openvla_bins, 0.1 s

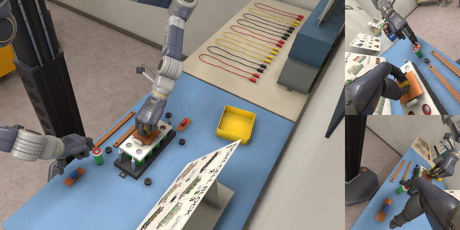R -317 142 926, -5 68 73, 55 -59 59, 96, tips 15 -12 123, 24 106 124, 6 106 125, -10 40 66, -22 40 59. L -93 52 999, -5 68 73, 56 -59 59, 9, tips 16 -35 124, 24 -58 126, 7 -59 126, -10 -43 56, -22 -42 50. Base. Camera 889, 5 -68 -73

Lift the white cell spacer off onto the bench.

140 120 128 127 143 145 255 128 128 128 128 128 128 128 128 128 128 128 128 128 128 128 133 123 126 128 128 128 0 128 128 128 128 128 128 128 128 128 128 128 128 128 128 128 128 128 128
